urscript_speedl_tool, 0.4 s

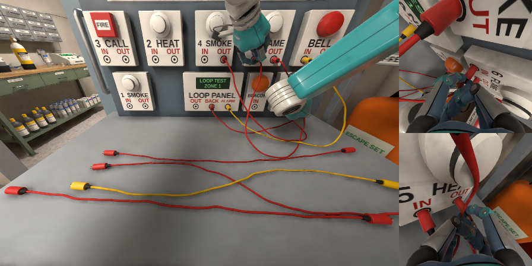R 361 183 451, 71 38 59, 50 31 -81, 0, tips 0 23 79, 10 0 123, 0 -5 96, -7 0 123. L 171 21 455, 53 62 58, -36 -45 82, 0, tips 0 -23 79, 8 0 123, 0 5 96, -9 0 123. Base. Head 0 32. Camera 246, 0 53 85, 100 0 0

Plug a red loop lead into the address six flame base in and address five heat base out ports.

speedl(in_tool([0.000, 0.000, 0.000, 0.00, 0.00, 0.00]), a=5) # right
rq_move(255) # right
set_thumb([0.000, 0.000, 0.000]) # right
set_index([-0.007, 0.000, -0.001]) # right
set_middle([0.000, 0.000, 0.000]) # right
set_ring([0.000, 0.000, 0.000]) # right
speedl(in_tool([-0.001, 0.001, -0.002, 0.00, 0.00, 0.00]), a=5) # left
rq_move(255) # left
set_thumb([0.000, -0.001, 0.004]) # left
set_index([0.039, 0.000, 0.012]) # left
set_middle([0.000, 0.002, -0.001]) # left
set_ring([-0.036, 0.000, 0.010]) # left
set_base([0.000, 0.000, 0.000])
set_head([0.00, 0.00])
